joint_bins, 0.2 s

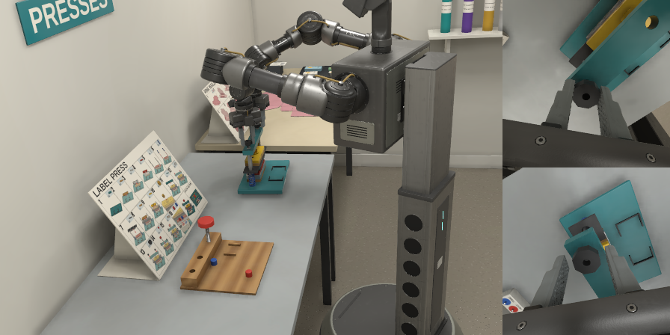R joints 109 -7 -130 66 -57 34 -116, 607 -28 985, 0 0 -100, -98 -22 0, 45. L joints 108 19 -112 103 -71 13 140, 516 148 990, 0 0 -100, -53 -85 0, 28. Torso joints 755. Base. Camera -687 1573 1759, 58 -69 -43, -79 -61 -9

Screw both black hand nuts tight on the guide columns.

128 128 128 128 128 128 128 104 126 128 127 128 129 126 128 0 128 128 128 128
